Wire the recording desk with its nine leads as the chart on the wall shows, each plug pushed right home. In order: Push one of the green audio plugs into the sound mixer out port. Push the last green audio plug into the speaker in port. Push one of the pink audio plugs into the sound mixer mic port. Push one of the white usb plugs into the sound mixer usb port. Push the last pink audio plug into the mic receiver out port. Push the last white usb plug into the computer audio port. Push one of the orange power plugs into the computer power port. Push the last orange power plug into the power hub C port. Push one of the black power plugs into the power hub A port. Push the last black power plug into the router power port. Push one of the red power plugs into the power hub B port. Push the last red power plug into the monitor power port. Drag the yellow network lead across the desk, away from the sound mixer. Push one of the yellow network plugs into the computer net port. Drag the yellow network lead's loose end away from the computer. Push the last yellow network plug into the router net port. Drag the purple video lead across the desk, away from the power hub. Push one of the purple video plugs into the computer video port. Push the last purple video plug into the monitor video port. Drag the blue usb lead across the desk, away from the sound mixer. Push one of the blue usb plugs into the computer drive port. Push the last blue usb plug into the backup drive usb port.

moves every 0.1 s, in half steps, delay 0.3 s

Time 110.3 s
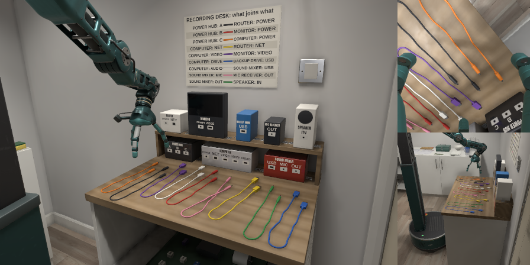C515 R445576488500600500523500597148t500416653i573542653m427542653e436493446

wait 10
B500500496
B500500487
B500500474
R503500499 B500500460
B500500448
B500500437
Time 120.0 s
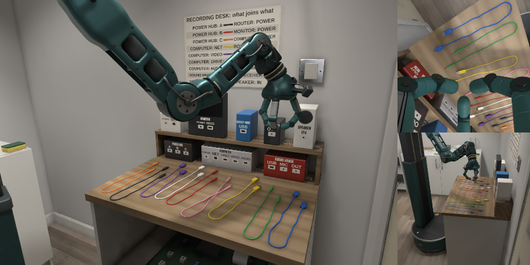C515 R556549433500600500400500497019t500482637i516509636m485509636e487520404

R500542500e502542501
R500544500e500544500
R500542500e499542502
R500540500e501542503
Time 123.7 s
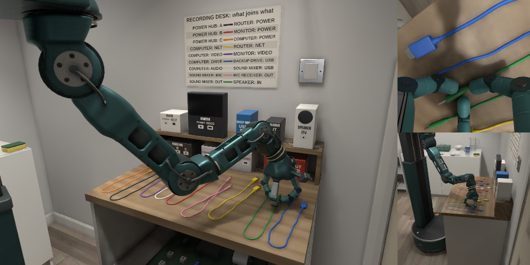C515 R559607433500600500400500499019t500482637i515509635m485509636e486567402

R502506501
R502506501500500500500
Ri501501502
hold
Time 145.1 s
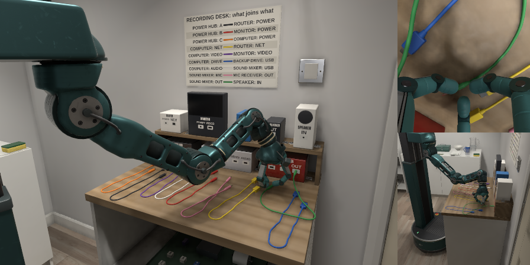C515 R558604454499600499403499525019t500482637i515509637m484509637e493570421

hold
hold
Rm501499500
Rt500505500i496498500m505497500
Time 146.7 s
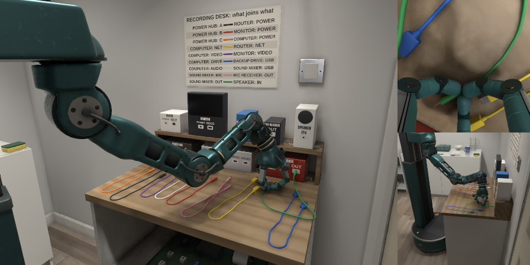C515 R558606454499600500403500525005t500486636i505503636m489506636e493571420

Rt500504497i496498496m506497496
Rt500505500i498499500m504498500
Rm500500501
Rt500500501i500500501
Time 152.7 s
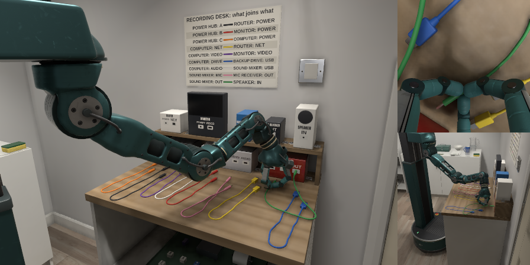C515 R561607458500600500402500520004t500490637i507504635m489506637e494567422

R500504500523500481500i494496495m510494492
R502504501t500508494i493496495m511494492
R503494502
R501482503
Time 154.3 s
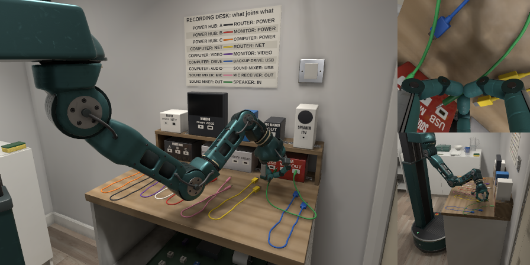C515 R562593458517596520403513520004t500490637i507504635m489506638e492574417

R569446455484484511500
R550432483488486509500t500507495i495497496m509495493
R526422506490488506500i494497496m510494493
R513430522493492503500m509495493
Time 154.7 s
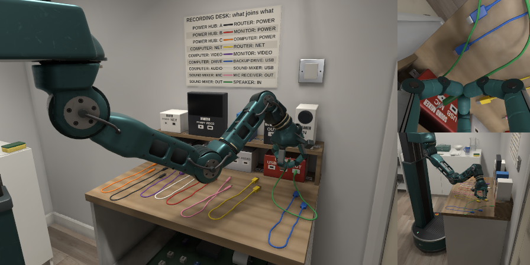C515 R572583448509599511401508509004t500490637i507504635m489506638e502563415

R512446526495494501500t500506496i496497497m508495494
R515476530
R520500533
R513512524500500500500
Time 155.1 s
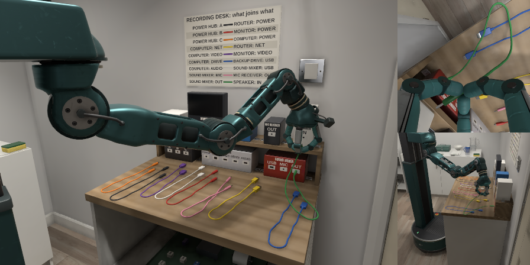C515 R580568448502600504400502500004t500490637i507504635m489506638e511541418

hold
hold
hold
R502502504
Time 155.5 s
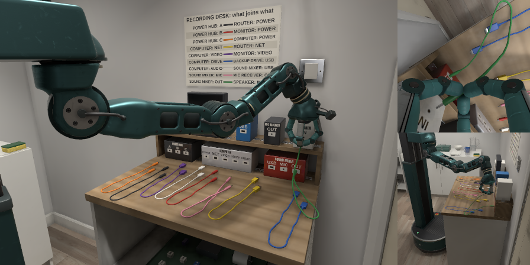C515 R583567453502600502400502499004t500490637i507504635m489506638e511535420

R505502508
R506502510
R506500510
R504500509
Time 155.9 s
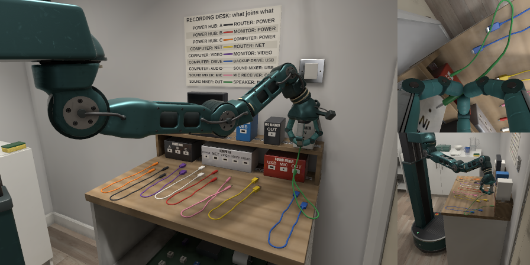C515 R583567454502600503400502499004t500490637i507504635m489506638e511534421

R503498507
R503498507
R503500507
hold
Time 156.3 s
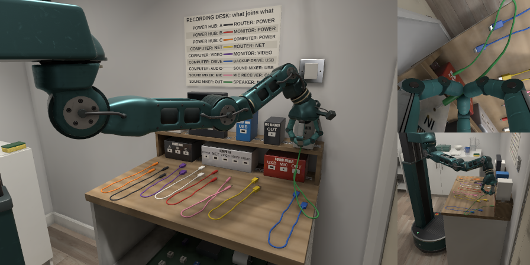C515 R584567456502600503400502499004t500490637i507504635m489506638e512530421

hold
Rt500507495i495497496m509495493
Rt500506496i496497497m508495494
R500500500500500500500t500507495i494497496m510495493
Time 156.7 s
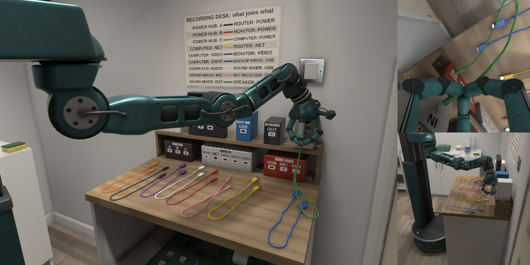C515 R584567456502600503400502499004t500490637i507504635m489506638e512529422

R502498501503500499500t500508495i493496495m510494492
R501496503505500499500m511494492
R501492503508500495500t500506496i496497497m508495494
R502490504510500494500t500507495i495497496m509495493
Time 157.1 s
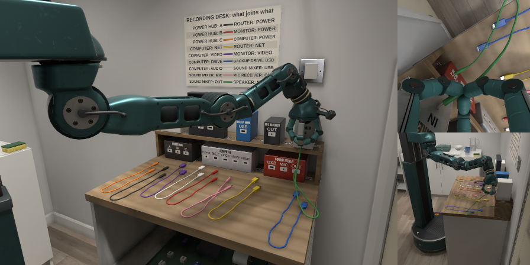C515 R584567456502600504400503499004t500490637i507504635m489506638e512530421

R502492504509500496500i494496495m510494492
R502492504509500496500t500508494i493496495m511493491
R501492505509500493500
R501492505509500493500
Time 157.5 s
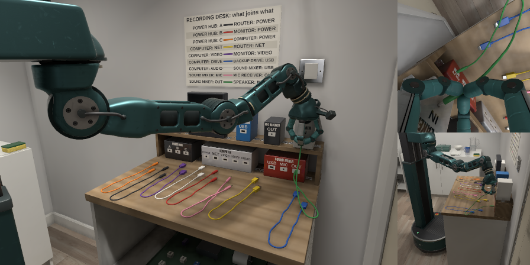C515 R585566457505599509400505499004t500490638i507504635m489506638e512535420

R501492505507500497500
hold
hold
hold
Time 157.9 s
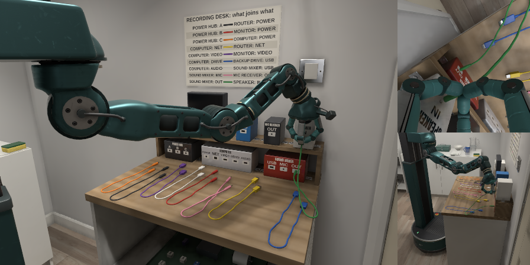C515 R585565457509599514400509499003t500490638i507504634m489506638e511539419

R501498503
hold
hold
R503498507
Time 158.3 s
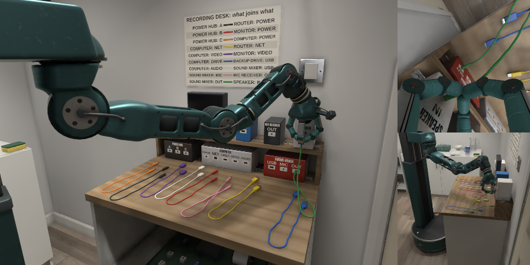C515 R585565457508599515400509499003t500490638i506504634m489506638e511539419

R504498509
R504496512
R506498513
hold
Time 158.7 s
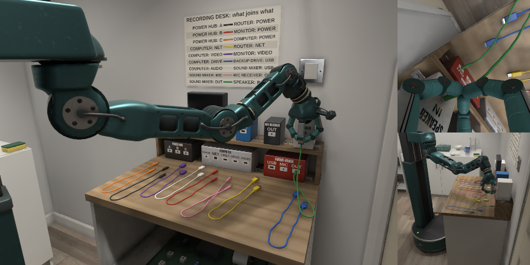C515 R585565457508599515400508499003t500490638i506504634m489506638e511539419

hold
hold
R506496513
R505494515
R506494517
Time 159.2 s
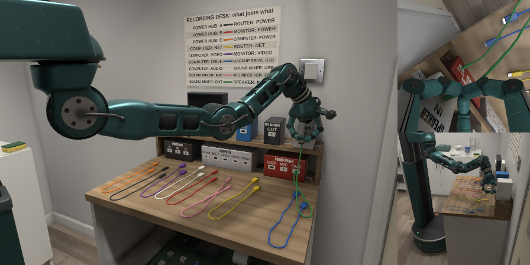C515 R585565458508599515400508499003t500490638i506504634m489506638e511537419

R507494520
R507498520
R505500519
hold
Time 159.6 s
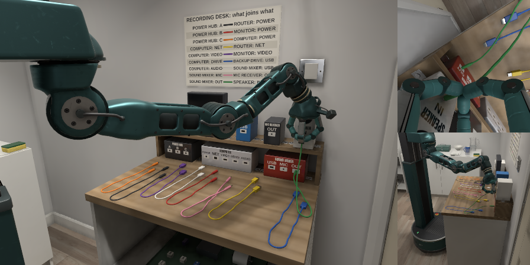C515 R585565458508599514400508499003t500490638i507504634m489506639e512536420

R503496511
hold
hold
R502496508
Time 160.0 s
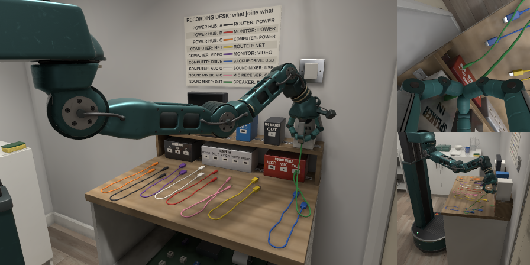C515 R586565459508599514400508499003t500490638i507504634m489506639e511536420

R499496506
R498498503
R496498500
hold
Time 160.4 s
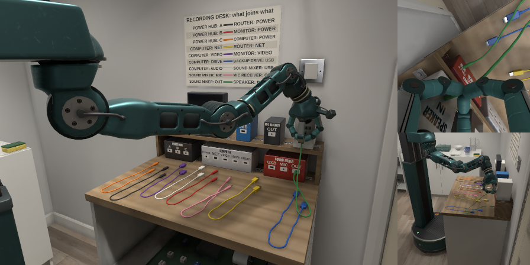C515 R586565459508599515400508499003t500490638i506504634m489506639e511536420

R498498499
Rt500508494i495497498m510494492
R501498498i495497497
Rt500507495i497498499m508495494
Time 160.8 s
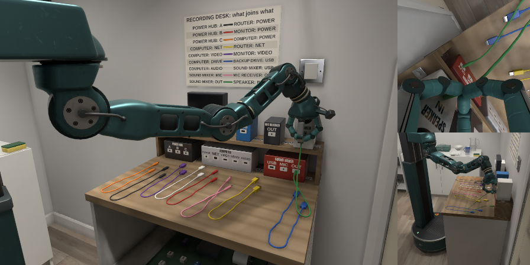C515 R585565459509598515400509499003t500490638i506503634m489506638e511538420

Rt500503496i501500500m505497495
R500498500t500497498i506503502m499500497
R499498502t500492499i510506503m495503498
Ri510506504m495503499
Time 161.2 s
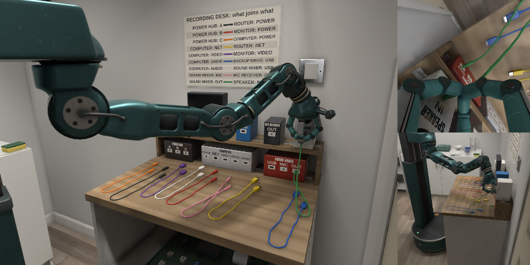C515 R585565459508598515400509499001t500490638i505503633m490506638e511538419

Rt500495500i509505504m495503500
Ri507504502m498501500
hold
R501500498
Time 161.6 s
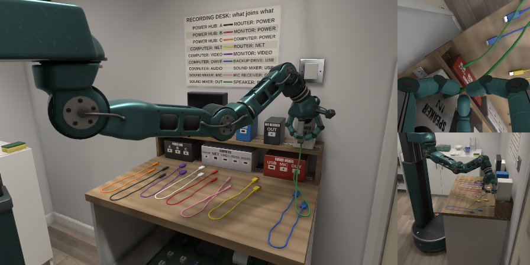C515 R585564459509598515400509499014t500484637i512507635m486508636e511537420

R498496496i502501501
R497488493
R492486486i499499500
R490484478t500501500i497498499
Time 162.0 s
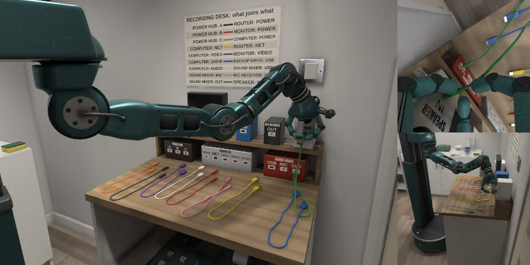C515 R585564459509598515400509499021t500482636i518510637m484509636e511537419

R487490467
R488492458
R489498449
R492496447
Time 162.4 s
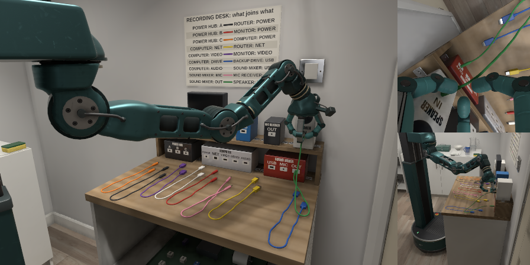C515 R584562456509598515400509499021t500482637i518510637m484509636e511539419

R495498465
hold
hold
hold
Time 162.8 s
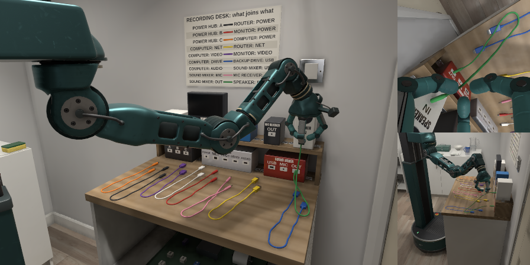C515 R582561446509598515400509499019t500482637i516509636m484509636e512546414

R500500500
hold
R501500498
R501500498
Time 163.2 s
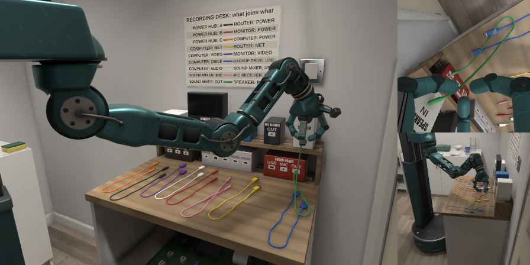C515 R581561445509598515400509499019t500482637i516509636m484509636e512546413

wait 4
R500502500
Re498498499
Re494492499
Re492488498
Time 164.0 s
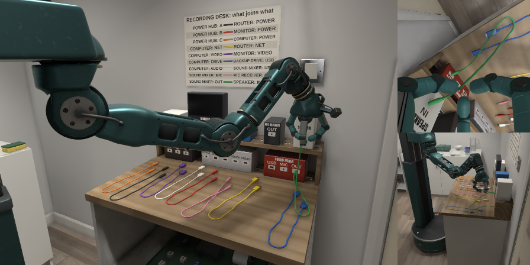C515 R582561444509598515400509499019t500482637i516509636m484509636e512546413

Re490488497
Re490488497
Re490486497
Re490486497
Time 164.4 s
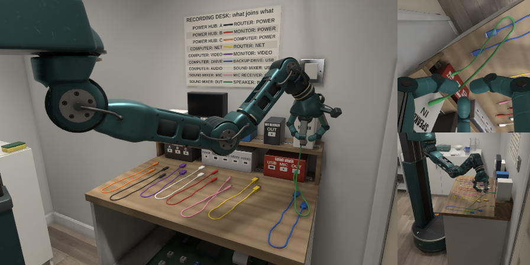C515 R582561444509598515400509499019t500482637i516509636m484509636e511545412

Re492486498
R500498500e492488498
Re497490498
hold
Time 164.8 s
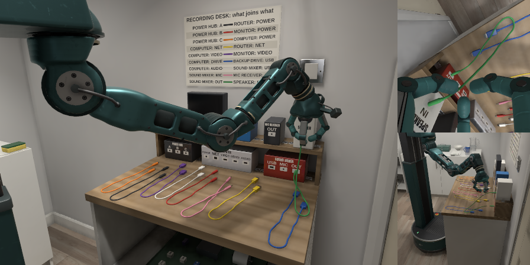C515 R582561444508598515400509499019t500483637i516509636m484509636e509541411

hold
hold
hold
R478466506499504497500
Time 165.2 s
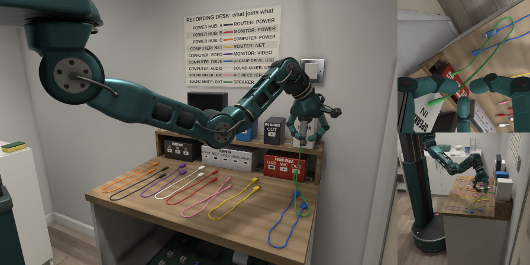C515 R582561444508598515400509499019t500483637i516509636m484509636e508540411

R453440512500506493500
R420450517503508490500
R395482519503508490500
R384500519506506490500
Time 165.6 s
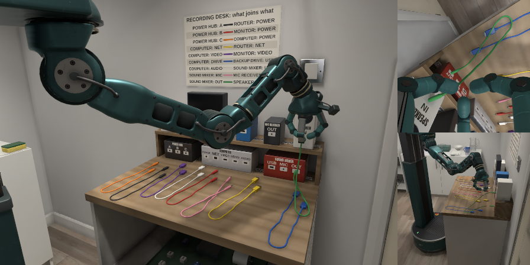C515 R578555445511598515401511501019t500482637i516509636m484509636e507541413

R383502521506506490500
R381502520508506491500
R381502520510506492500
R381502520510506494500
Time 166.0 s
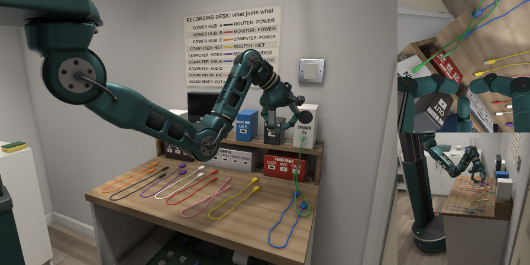C515 R556552449521596519402520507019t500483637i516509636m484509636e495554417

R384504519512506496500
R387516519514506497500
R396534517512506500500
R429566514500506507500
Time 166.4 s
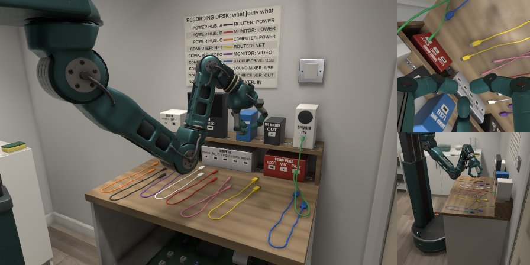C515 R533552454528593525404525513019t500483637i516509636m484509636e481563421

R464596509491506515500
R491614504484504519500
R499612502483504518500
R502594501481504521500
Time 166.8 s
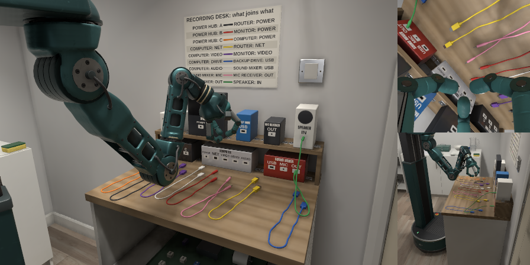C515 R518562457527592527404523518019t500483637i516509636m484509636e470570420

R501572503477502523500
R503558502475502527500
R503552502476502525500
R502532501484502516500
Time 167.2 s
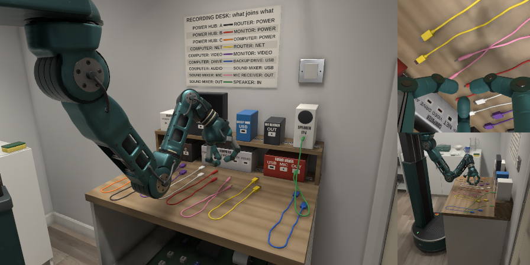C515 R517584457512599512402510518019t500483637i516509636m484509636e466575415

R500512500
hold
hold
R510524492500502500500
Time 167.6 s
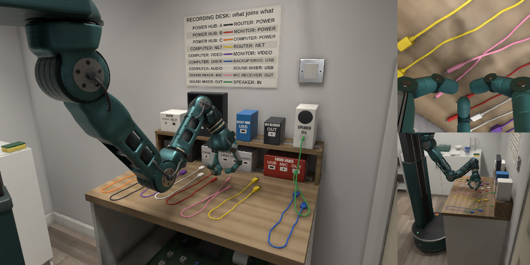C515 R517592457500600500402500519019t500483637i516509636m484509636e468573417

R518548485500506500500
R516558484500506500500
R510548492501504498500
R503538495
